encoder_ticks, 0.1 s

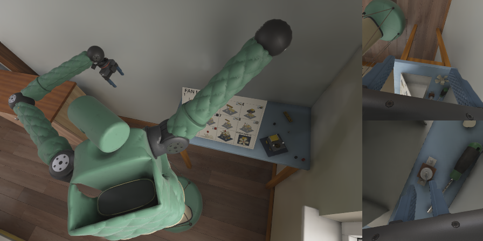R joints -12 129 -38 124 131 -31 78, 432 -611 162, -3 20 -98, 99 11 -1, 23. L joints 92 36 -80 117 104 -90 -43, 623 8 382, -12 -17 -98, 82 -58 0, 90. Torso joints 903. Base. Camera -311 -313 1296, 49 1 -87, -24 -96 -15
1914,3514,1620,3462,3535,1700,2934,23,3093,2456,1137,3381,3231,1023,1562,90,903,0,0,2048

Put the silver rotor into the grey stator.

1896,3504,1630,3459,3532,1716,2953,23,3093,2456,1137,3382,3231,1023,1564,90,903,0,0,2048
